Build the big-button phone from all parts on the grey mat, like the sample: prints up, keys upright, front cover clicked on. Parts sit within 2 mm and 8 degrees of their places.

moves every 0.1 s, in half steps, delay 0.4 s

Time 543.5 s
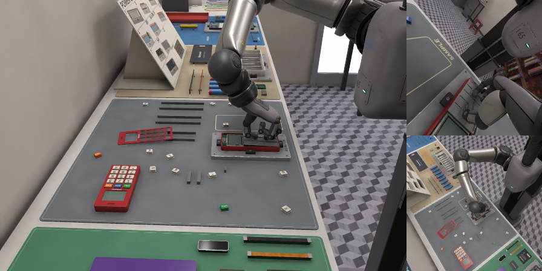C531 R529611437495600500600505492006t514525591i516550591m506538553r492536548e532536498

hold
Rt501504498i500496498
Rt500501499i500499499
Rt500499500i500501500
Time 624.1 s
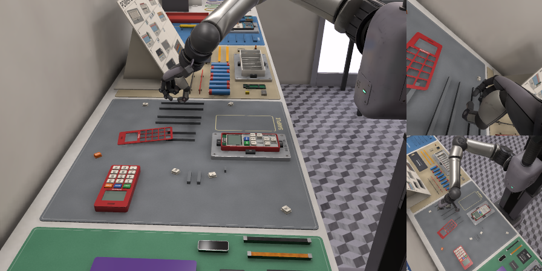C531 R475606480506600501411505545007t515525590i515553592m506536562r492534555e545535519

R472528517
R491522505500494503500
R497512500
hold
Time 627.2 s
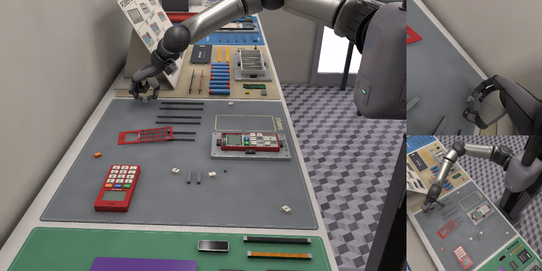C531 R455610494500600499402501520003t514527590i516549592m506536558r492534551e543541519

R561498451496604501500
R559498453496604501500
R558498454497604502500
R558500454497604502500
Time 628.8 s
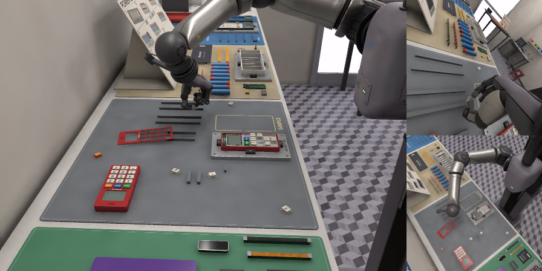C531 R492606466487599503584509553003t515527591i515549592m506536557r492535550e531538496

R552498456504604502500
R555498456506604501500
R555498456506604501500
R556498455506604501500
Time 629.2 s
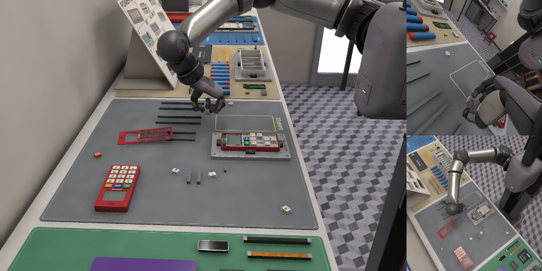C531 R500606459489599513599511495003t515527591i515549592m506536557r492535550e533538500

R558500451504604499500
R560498450504604499500
R561498451503598498500
R559498453503590498500
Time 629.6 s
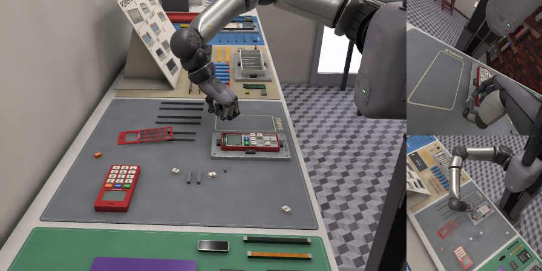C531 R508605453497598519582513445003t515527591i515549592m506536557r492535550e536538506

R555502456502576496500
R547506460500562497500e518450488
R535514470500542497500
R523518481502526499500
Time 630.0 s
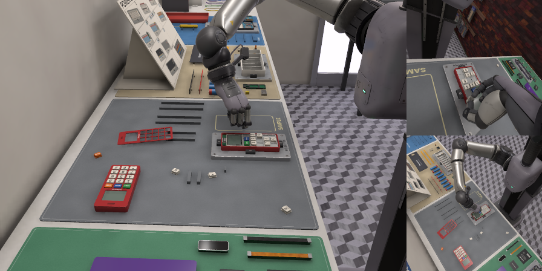C531 R520605444511597520530515406003t515527591i515549592m506536557r492535550e543530514

R513514490
R505508496
hold
hold
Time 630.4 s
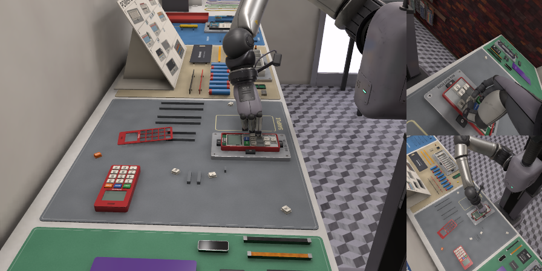C531 R528607438519597515497516401003t515527591i515549592m506536557r492535550e545524511

hold
hold
hold
hold
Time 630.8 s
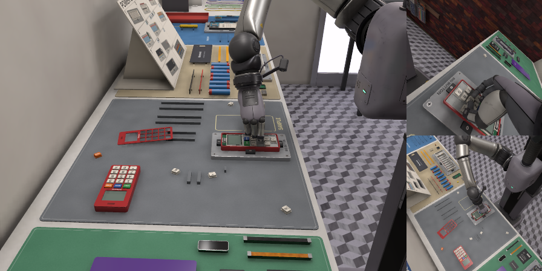C531 R529609437520597515493516402003t515527591i515549592m506536557r492535550e545523511

R500500497
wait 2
R499506496498498494500
R498512497497494490500
R498514497497494490500
R498510497
hold
R499500496
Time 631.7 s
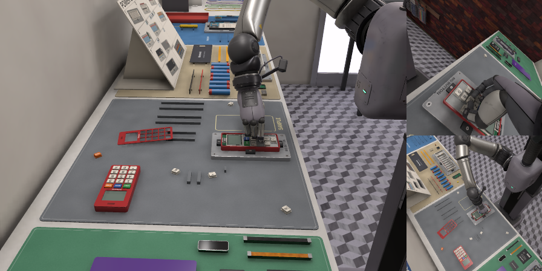C531 R529609437521597514494516401003t515527591i515549592m506536557r492535550e544524511

R498500494
hold
R498500494
hold
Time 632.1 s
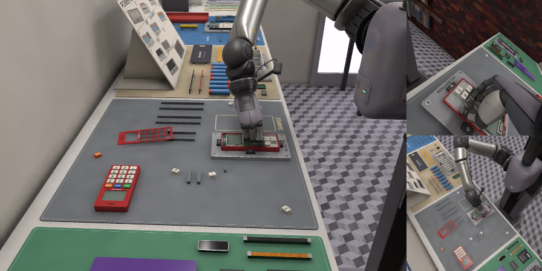C531 R528611437524596514497515401003t515527591i515549592m506536557r492535550e542528511

hold
Rt500503499i500499500
Rt500501500
Rt500499500i500501500
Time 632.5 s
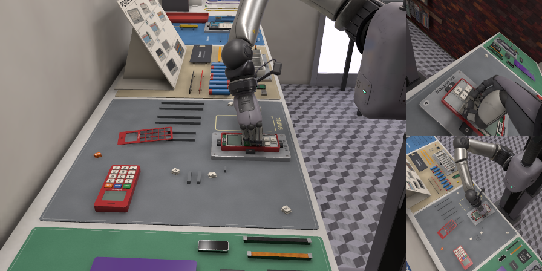C531 R528611436524596514497515401003t515526591i515549592m506536557r492535550e542528510

Rt500498500i500503500
Rt500497500
Rt500499500i500504500m500500501r500500501
Rt500501500m500500503r500499503
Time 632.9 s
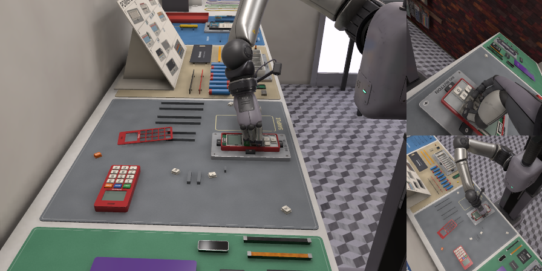C531 R528611436524596514497515401004t515526591i515549592m506536557r492535550e542528510

R502498499t499502500m500500504r500499504
R500494500
R499480508500502500500m499500502r500500502
R496468524500504503500
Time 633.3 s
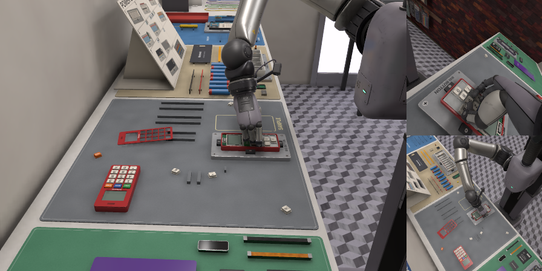C531 R528611436524596514497515401007t515524591i515552592m506536558r492535551e542528510

R489466560497512505500r500500501
R479476596495520509500m500501501
R473488629494530515500
R469494647494538518500
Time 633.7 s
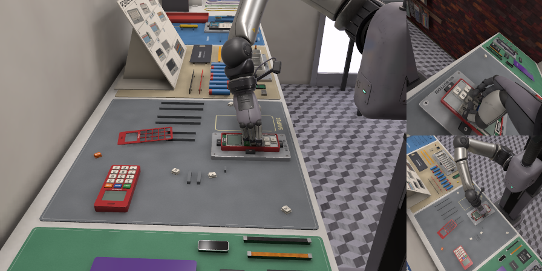C531 R528609437524596514497515401006t515526591i515554592m505536561r492534554e542527511

R469498653495542522500
R470498652495544522500
R471500646497540522500
R473500636498538520500
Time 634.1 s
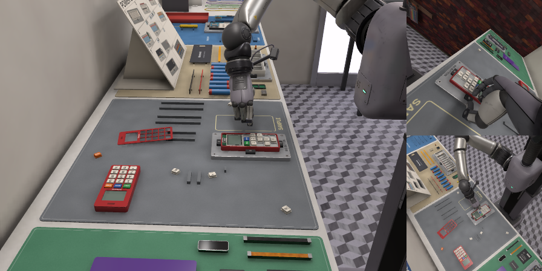C531 R523606457518598507480510403007t515526591i515554592m505537562r492534555e559529528

R475510617500530516500
R480518593502522512500
R486528562502514506500
R492532535502508503500
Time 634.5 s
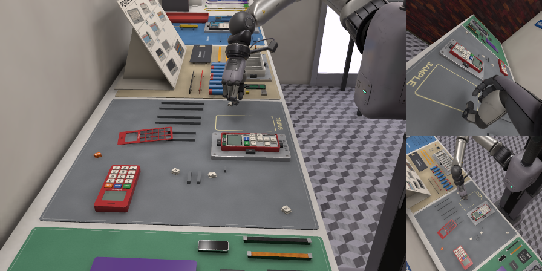C531 R517605482506600500456503410007t514526591i515554592m505537562r492534555e583542542

R497524512501504502500
hold
hold
hold
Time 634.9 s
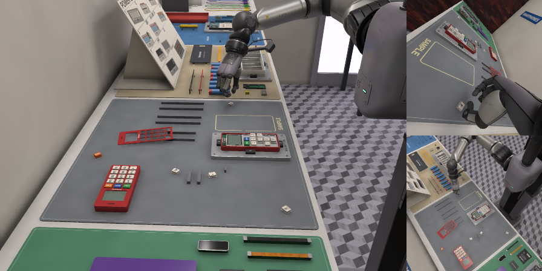C531 R514609495501600499447500415007t514526591i515554592m505537562r492534555e591555545

hold
hold
R500500497
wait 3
R502510496
R503522495
R503528495
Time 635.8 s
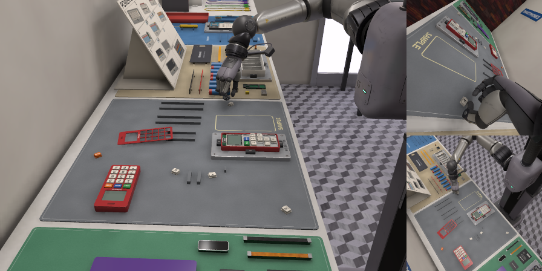C531 R514611495500600500446500416007t514526591i515554592m505537562r492534555e592556545

R502524496
R502516499
hold
R499502498501500502500
R500498497
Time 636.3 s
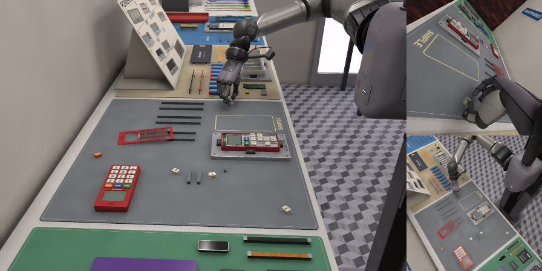C531 R515614495500600500446500416007t514526591i515554592m505537562r492534555e591555545

R500498497
hold
Rt500503500i500495500
Rt500504500
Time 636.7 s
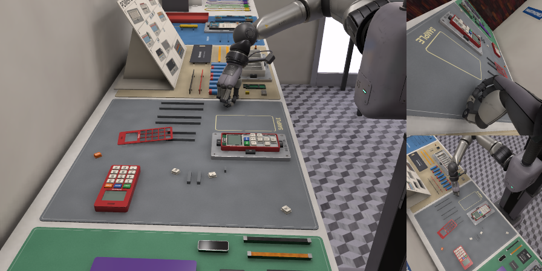C531 R515616495500600500446500416007t514526591i515554592m505537562r492534555e591554544

Ri500495500
Rt500499499i500499499
Rt500501498i500497498m500500498r500500499
Rm500500497r500500497
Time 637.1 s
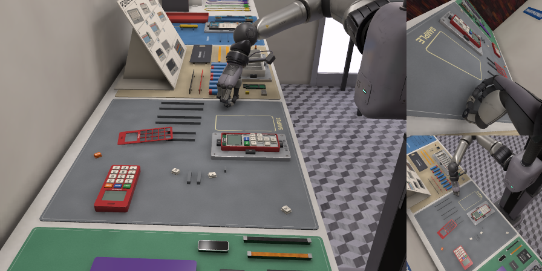C531 R515616495500600500446500416006t514526591i515553592m505537562r492534555e591555545

R499498498t501503499
R500482497500496500500m500500497
R501464494500490500500r500500498
R503450485498468501500t500503499m500500497e486482501
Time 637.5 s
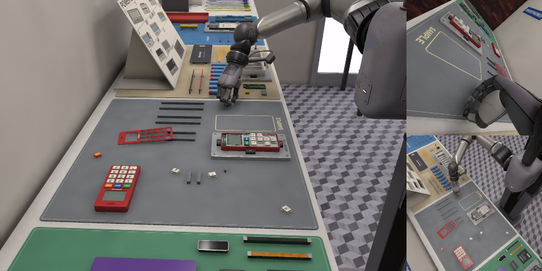C531 R515616495500600500446500416004t514527591i515550592m505537562r492534555e591555545

R506448475498446501500r500501498e465450495
R510458458497422502500
R512470444495410504500
R513484436495404504500
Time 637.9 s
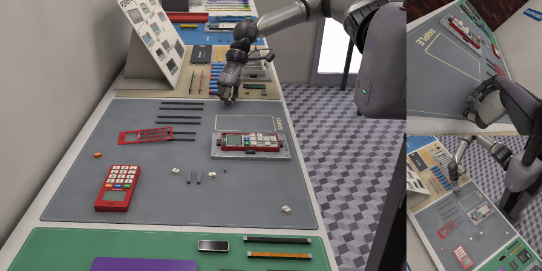C531 R515613495500600500449500414004t515527591i515550592m505537558r492534552e591554544

R513492436495402504500
R513498439494400502500
R514500440494400502500
R512500442493400501500
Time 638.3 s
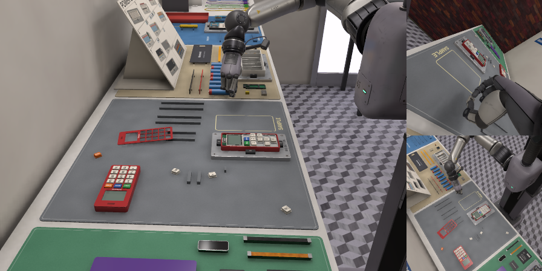C531 R517606488498600498491498400003t515527591i515550592m505537556r492535550e579542541

R512498444493400501500
R512498444494400499500
R510500446494400499500
R510500446495400497500
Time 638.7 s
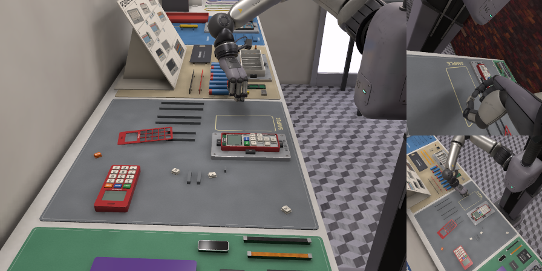C531 R519606478499600494548496412003t515527591i515550592m505537556r492535550e562536533

R510500446495402497500
R512498444496402495500
R512498444498402497500
R512498444498400497500
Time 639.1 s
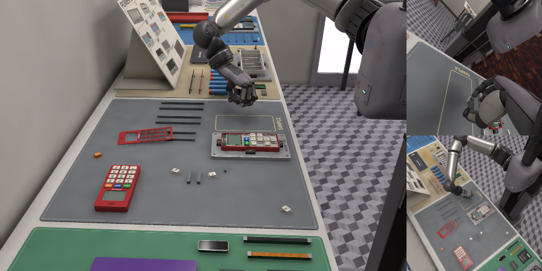C531 R521606468504600492589493455003t515527591i515550592m505537556r492535550e547534520

R512498444499400496500
R514500440499400496500
R515500439501402494500
R516498436501402494500
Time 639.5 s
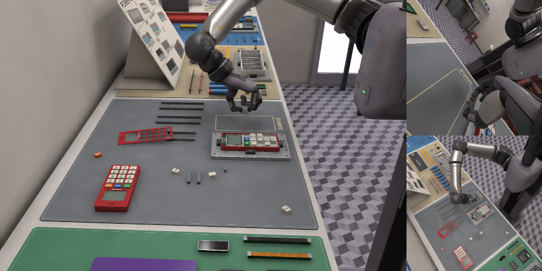C531 R523606460510599493599490505003t515527591i515550592m505537556r492535550e538534509

R514498435501404494500e486484396
R514498435502408496500e500468390
R516500436502416496500e511460392
R515502442503428498500
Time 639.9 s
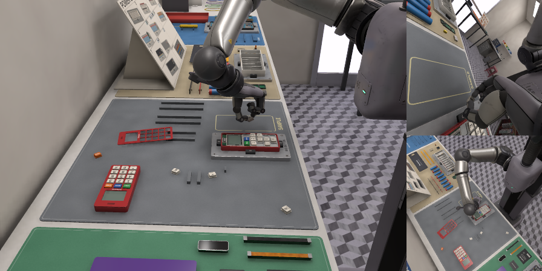C531 R525606451515599500579488560003t515527591i515550592m505537556r492535550e532533492

R514506450502442499500
R510512464502460499500
R506516475500476500500
R504514486
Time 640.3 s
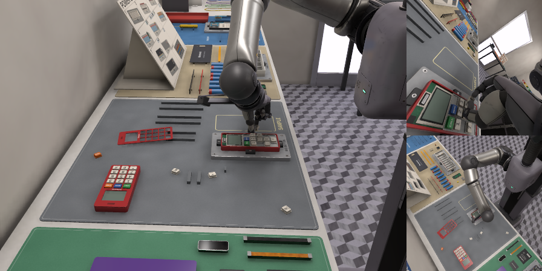C531 R527606439515598511530485594003t515527591i515550592m505537556r492535550e531528470

R502508493
hold
hold
hold
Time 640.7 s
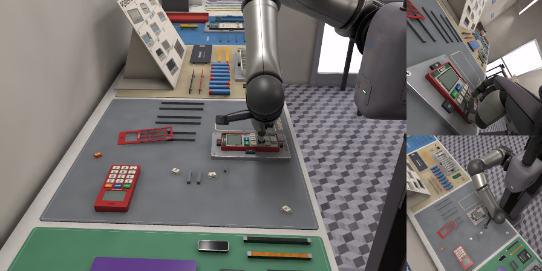C531 R529608433513598515507484598003t515527591i515550592m505537556r492535550e532529463

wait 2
R500506500500500497500
R501512502499500496500
R500514500
R500510500
R499504498
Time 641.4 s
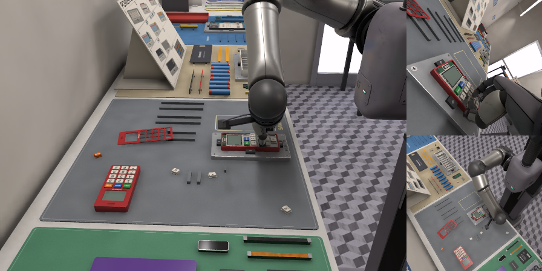C531 R529609433512598515507484599003t515527591i515550592m505537556r492535550e531529463

R499502496
R498500494
hold
hold
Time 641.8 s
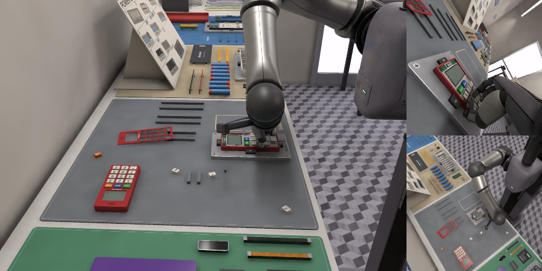C531 R529611433514598514507484599003t515527591i515550592m505537556r492535550e531531463

R499500498
hold
hold
hold
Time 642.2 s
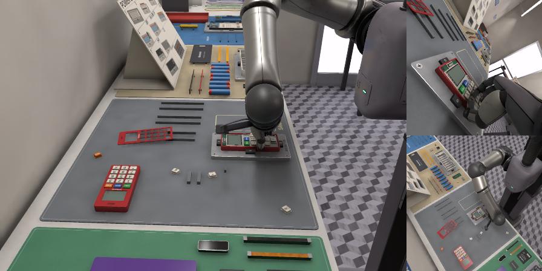C531 R528611432514598514507485599003t514528590i515550592m505537556r492535550e531531463

Rt500502499
Rt500501500i500499500
Rt500499500i500501500
Rt500497500i500502500
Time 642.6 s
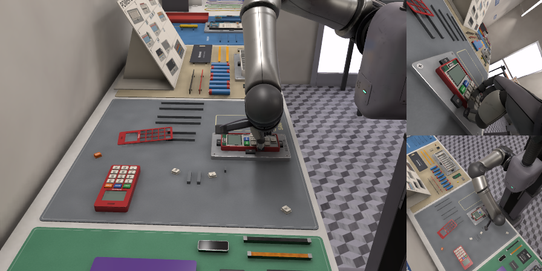C531 R528611432514598514507485599003t514528590i515550592m505537556r492535550e531531463

Ri500502500
Rt500498500i500502500m500500502r500500501
Rm500500503r500499503
hold
R500494497m500500503r500499503
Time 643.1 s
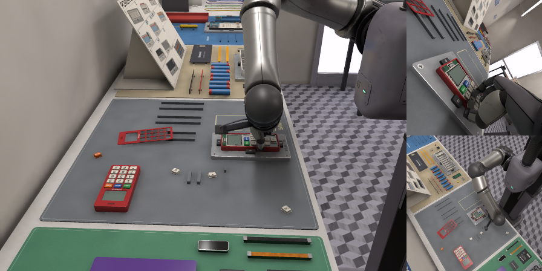C531 R528611432514598514507485599005t514526590i515552592m505537556r492535550e531531463

R494480492498498501500r500500502
R481468482497494502500m500500502r500500502
R452468459492482506500m500500502
R426478436487472510500
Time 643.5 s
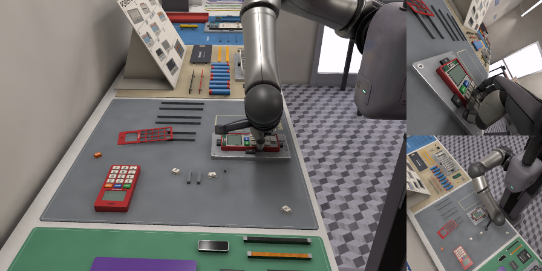C531 R528611432514598514507485599007t514525590i515553592m505537559r492534553e531531462

R408490420483462514500
R401496415481458515500
R409506424483460514500
R423514436485468510500
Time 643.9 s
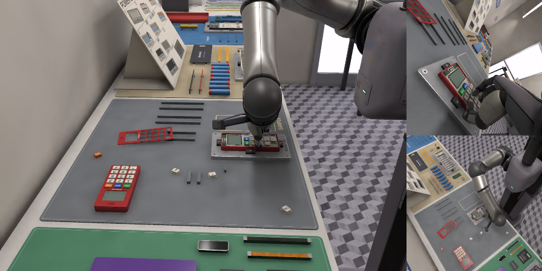C531 R523606428512599512501487599007t514525590i515553592m505537562r492534555e532530460

R449526459489478506500
R471532477494488505500
R490526490497494502500
hold
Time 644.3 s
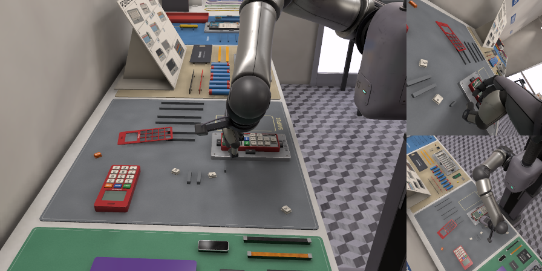C531 R509606416503600505482496598007t514525590i515553592m505537562r492534555e533532454

hold
hold
hold
hold
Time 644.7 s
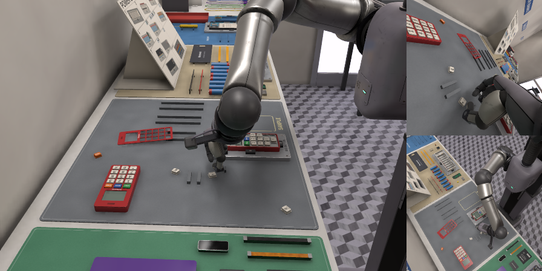C531 R502611410500600500472500596007t514525590i515553592m505537562r492534555e532536450

hold
hold
hold
R501500502
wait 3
R500510500498500501500i500499499
R499522498t500502499i500497498m500500499
R497528500t501502500i500499500m500500501
R499524498t500502499i500498499m500500499
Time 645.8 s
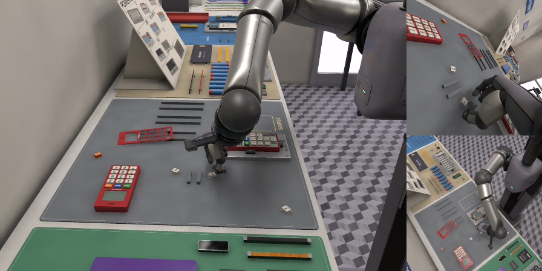C531 R502611410500600500472500596007t514525590i515553592m505537562r492534555e532536451

R499514498i500498500m500500498r500500498
Rt500501499
Rt500501500m500500497r500500498
Rt500499501i500502501m500500502r500500502
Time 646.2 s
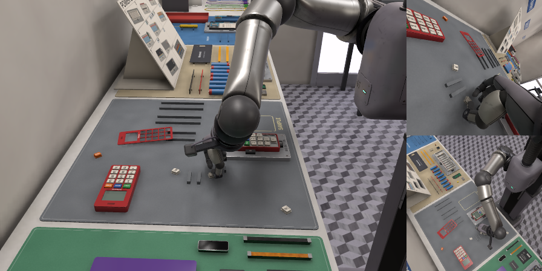C531 R501615410500600500472500596005t515527590i515552591m505537562r492534555e532539450

Rm500500502
Rt500503501i500497501m500500503
Rt500505500i500495500
Rt500505500
Rt501500500i500499499
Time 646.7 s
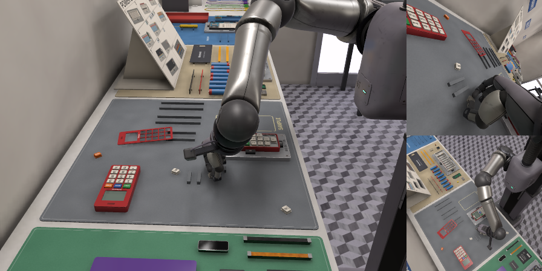C531 R501616410500600499472500596003t514528590i515550591m505536559r492534553e532539450

Rt501502498i501496497m500500499r500500499
Ri501496498m500500498r500500497
R503496500500502500500t500503498m500500497
R503480500500506500500i500497499m500500497
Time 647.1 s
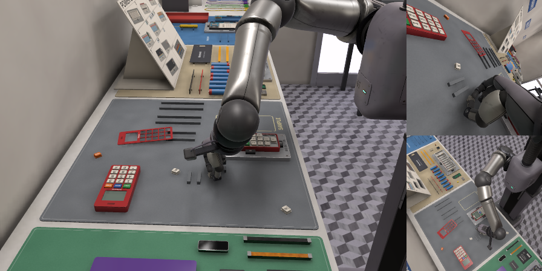C531 R501616410500600499472500596001t514529591i515549593m505536562r492534555e532539450

R504460502500514500500m500500497r500500498
R515446509498534497500
R531446519496558495500
R546458529493580495500m500500499r500501499
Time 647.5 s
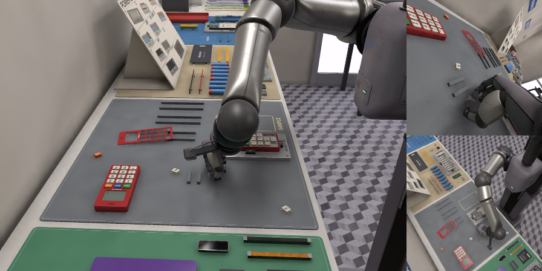C531 R501616410500600499472500596001t515528590i516548592m505536560r492534553e532539450

R557476536492592493500
R561488538491598495500
R561496538491602495500
R561498538490602497500e491486582
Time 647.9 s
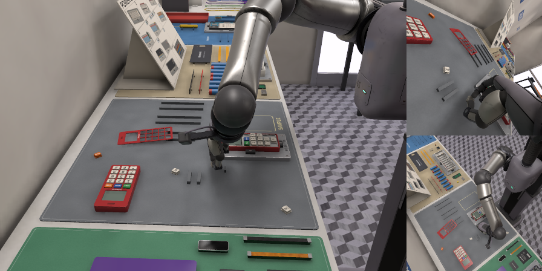C531 R504608412501600498495502600001t515528590i515548592m505536557r492534551e532536453

R561500538490602497500e495484591
R563500537489602499500e503478600
R563500537490602500500
R564500539491598502500
